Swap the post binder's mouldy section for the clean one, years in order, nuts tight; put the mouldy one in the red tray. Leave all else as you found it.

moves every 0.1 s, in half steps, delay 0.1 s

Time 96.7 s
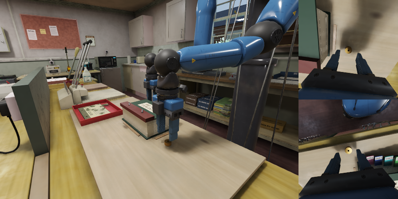C518 R504567442500600499554499416050e579506471 L513565353500600500554500416050e590491370

R504526501
R504522499
R502518499
R500514500
R500512500500500500481
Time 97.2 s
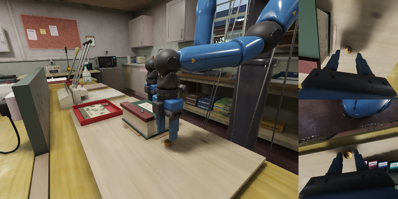C518 R505573442500600499554499416037e579506471 L513565353500600500554500416050e590491370

R500506500
R500502500
R500502500500498500500
R500502500500498500494
hold
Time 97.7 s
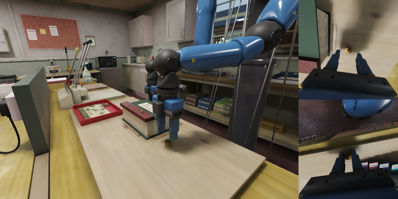C518 R505574442500600499555500417024e579506471 L513565353500600500554500416050e590491370

hold
R500502500500498500500
R500500500500496500500
R498490501500492500500
R498476499500484500500
R495454495500470500500
R490432492500456500500
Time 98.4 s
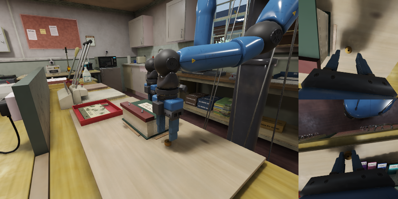C518 R505570442500600499564500423024e579506471 L513565353500600500554500416050e590491370

R486416485500442500500
R482414478500432500500
R476432467500424500500
R471454456500416500500
R468474444502410499500
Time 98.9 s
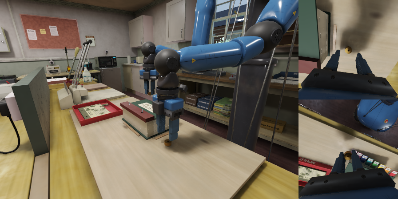C518 R499550435500600499597500476024e570505466 L513565353500600500554500416050e590491370

R466486435500406500500
R462494429498406501500
R462496428500406500500
R462496428500404500500
R462496428498404501500
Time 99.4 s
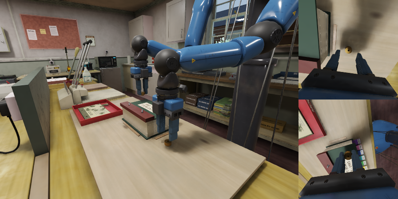C518 R489547416501600500579499562024e555501455 L513565353500600500554500416050e590491370

R465498431498412501500
R469498440500422500500
R476500457498442501500
R484502473498464501500
R493500489499482502500
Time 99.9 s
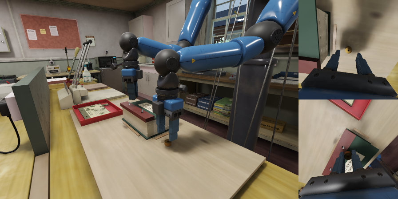C518 R481547400501600500519500598024e545495446 L513565353500600500554500416050e590491370

hold
R502500501500500500500
hold
hold
R486502502 L500500500
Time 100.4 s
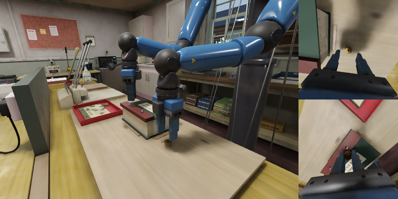C518 R481547399501600500514500599024e545495446 L513565353500600500554500416050e590491370

R476504502
R482502501
R494500500
hold
hold
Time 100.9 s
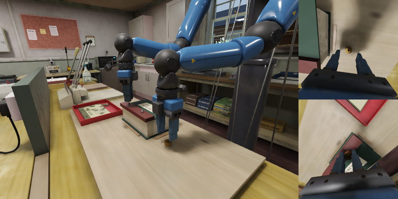C518 R477548399501600500515500599024e542493445 L513565353500600500554500416050e590491370

hold
hold
hold
R500502500
R500504500
R500504500
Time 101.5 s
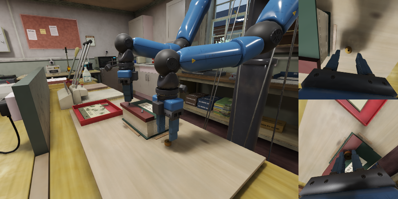C518 R477548399501600500515500599024e542493445 L513565353500600500554500416050e590491370

R501504502
R501506502
R500510500
hold
hold
